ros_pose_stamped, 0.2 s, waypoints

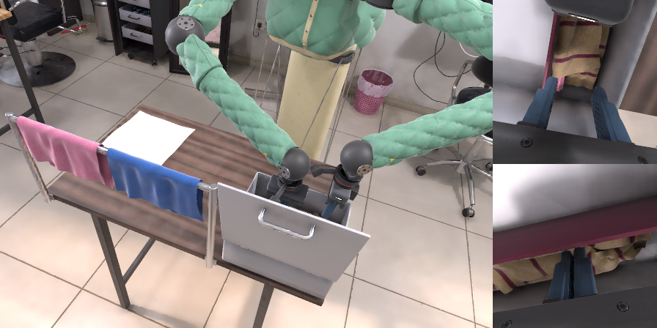R 658 324 803, -7 -2 -100, 28 -96 0, 2. L 619 444 873, 3 -10 -99, -96 -28 0, 40. Camera 1330 587 1653, -62 -38 -69, -60 80 10
right_pose: {position: {x: 0.6581, y: 0.3244, z: 0.8029}, orientation: {x: 0.989, y: 0.142, z: -0.036, w: 0.006}}
right_gripper: {position: 0.0018}
left_pose: {position: {x: 0.6193, y: 0.4437, z: 0.8729}, orientation: {x: 0.799, y: -0.599, z: 0.044, w: 0.032}}
left_gripper: {position: 0.0400}

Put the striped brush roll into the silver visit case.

right_pose: {position: {x: 0.6527, y: 0.3217, z: 0.8052}, orientation: {x: 0.986, y: 0.159, z: -0.054, w: 0.004}}
right_gripper: {position: 0.0037}
left_pose: {position: {x: 0.6190, y: 0.4433, z: 0.8733}, orientation: {x: 0.799, y: -0.599, z: 0.044, w: 0.031}}
